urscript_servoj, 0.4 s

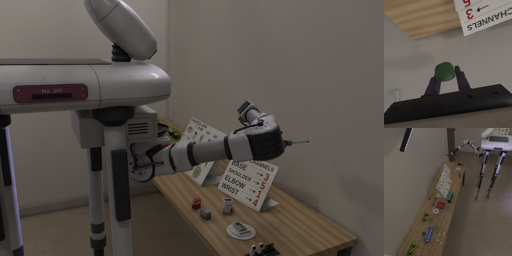R joints 50 107 -83 116 -120 72 76, 830 74 342, 77 -1 -64, 1 100 0, 33. Torso joints 656. Base. Camera -51 -893 741, 43 86 -27, 90 -44 3
servoj([0.8763, 1.8661, -1.4526, 2.0313, -2.0955, 1.2585, 1.3324])
rq_move(179)
set_torso([0.656])
set_base([0.000, 0.000, 0.0000])

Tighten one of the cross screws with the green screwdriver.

servoj([0.8758, 1.8667, -1.4524, 2.0325, -2.0971, 1.2593, 1.3341])
rq_move(254)
set_base([-0.007, 0.065, 0.0001])
